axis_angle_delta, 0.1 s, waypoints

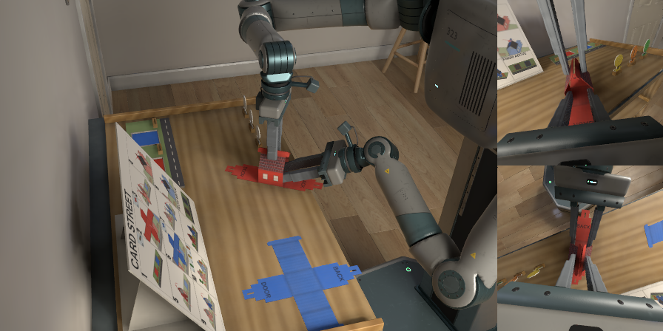R 463 -223 100, 0 0 -100, 64 77 0, 25. L 442 -207 35, 70 -58 -43, -64 -77 0, 37. Base. Camera 957 751 908, -31 -72 -62, -92 40 0

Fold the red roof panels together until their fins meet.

right position: -0.1 0.0 0.0; rotation: -0.49 -0.52 -0.71 0.1; gripper: 0.0
left position: 0.0 0.0 0.0; rotation: -0.07 -0.60 -0.79 0.5; gripper: 3.7
base: 0.0 0.1 0.0
